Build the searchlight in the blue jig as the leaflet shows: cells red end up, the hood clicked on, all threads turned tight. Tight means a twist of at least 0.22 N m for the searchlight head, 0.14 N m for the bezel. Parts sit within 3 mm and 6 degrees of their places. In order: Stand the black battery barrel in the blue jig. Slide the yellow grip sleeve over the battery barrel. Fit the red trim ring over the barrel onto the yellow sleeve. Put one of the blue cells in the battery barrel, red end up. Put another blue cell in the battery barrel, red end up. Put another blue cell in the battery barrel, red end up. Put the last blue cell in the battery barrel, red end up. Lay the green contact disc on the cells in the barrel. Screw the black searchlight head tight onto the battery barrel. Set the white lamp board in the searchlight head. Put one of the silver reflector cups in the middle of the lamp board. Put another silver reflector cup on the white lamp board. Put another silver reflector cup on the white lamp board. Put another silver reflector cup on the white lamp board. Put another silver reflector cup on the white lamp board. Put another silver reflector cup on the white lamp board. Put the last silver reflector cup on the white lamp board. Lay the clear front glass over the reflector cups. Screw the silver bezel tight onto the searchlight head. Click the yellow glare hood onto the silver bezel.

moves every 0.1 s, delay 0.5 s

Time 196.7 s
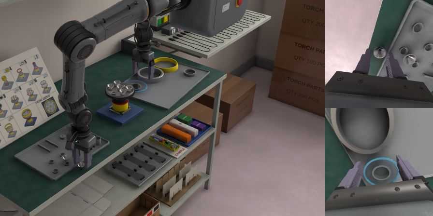C532 R489769757500600499580499440084e532647789 L438778596500600500412500547032e444640563

L502469509499501500500
L506465521
L510467534500502500500
L513472541
L514477546500502500500
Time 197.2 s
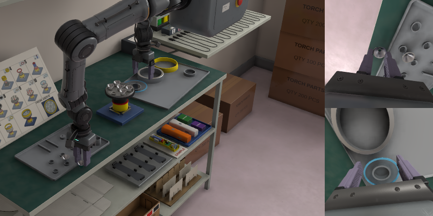C532 R489769757500600499580499440084e532647789 L438775596500600500412500547030e444639562

L514481547
L515483548500502499500
L515484549
L515486549500502500500
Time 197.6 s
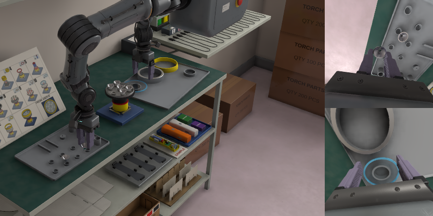C532 R489769757500600499580499440084e532647789 L442759609500600500413500549030e447633558

L515487549500502500500e472512546
L515488549e473510551
L515489549500502500500e477511555
L515490549e482512557
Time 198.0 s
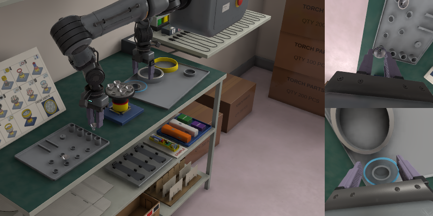C532 R489769757500600499580499440084e532647789 L448752627500600500414500551030e441637565

L515491550500501500500e485509559
L515491550500502499500e490507560
L516492550e493500563
L516493550500501500500e496492566
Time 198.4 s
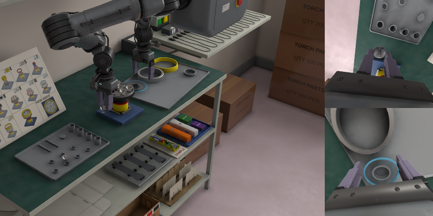C532 R489768757500600499580499440084e532647789 L455746648500600500415500553030e429642585

L515494550500502500500e500485566
L515495550500502500500e506489561
L515497548500502500500e511497552
L513501539
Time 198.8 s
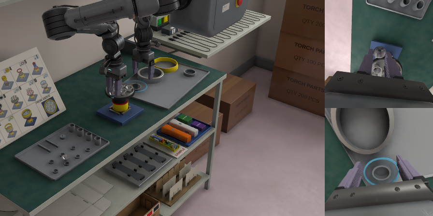C532 R489769757500600499580499440084e532647789 L463742670500600500417500556030e423646611

L509504529
L504504515
hold
L500500499
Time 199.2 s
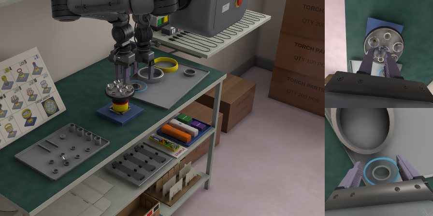C532 R489768757500600499580499440084e532647789 L471740694500600500418500558030e426642645

hold
L500501500
L500508500
L500514499
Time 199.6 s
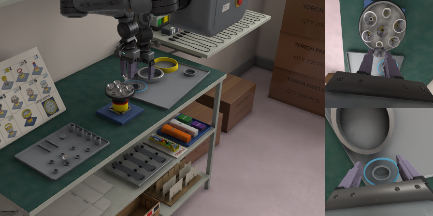C532 R489769757501600499580499440084e532647789 L473741702500600500419500558030e429643652

L501515499
L500512500
L500510500
L500508500
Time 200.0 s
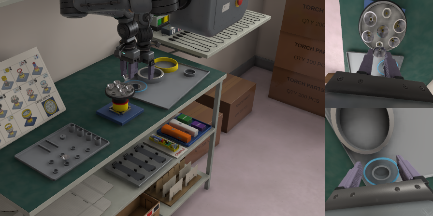C532 R489769757500600499580499440084e532647789 L473741702500600500419500558030e429644652

L500505500
hold
hold
hold
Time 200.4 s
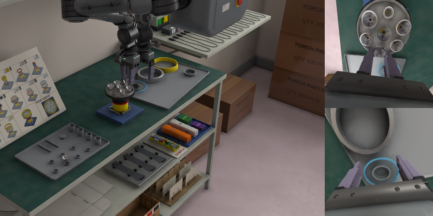C532 R489769757500600499580499440084e532647789 L474747702500600500419500558030e430647652

L500500500500501500504
hold
hold
hold
hold
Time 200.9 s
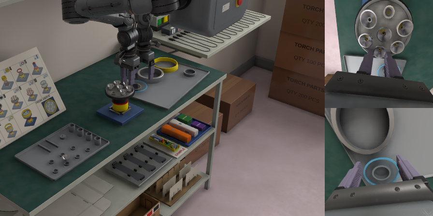C532 R489769757500600499580499440084e532647789 L473749702500600500419500558030e430649652

hold
hold
L500487500
L499477497
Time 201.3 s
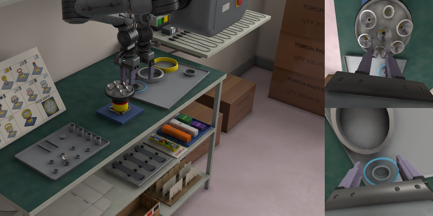C532 R489769757500600499580499440084e532647789 L473749702500600500419500559034e430649652

L490481482e489484483
L482490465500499500509
L478497454
L477502452
L477505453
L477506453e497493447
